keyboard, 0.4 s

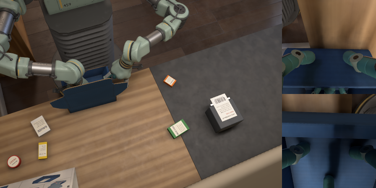R -201 1167 484, 1 100 1, 18 -1 98, 63, tips 0 -40 147, 30 24 146, -34 19 147. L -54 1135 542, -35 93 -13, 73 18 -66, 45, tips 0 32 147, 27 -16 147, -25 -13 147. Base. Camera 2024, 6 92 39, 100 -6 0

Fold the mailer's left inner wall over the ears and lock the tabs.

R> z4 index 2 0 0 L> a3 f9 s1 i5 l12 x16 middle 0 -1 0
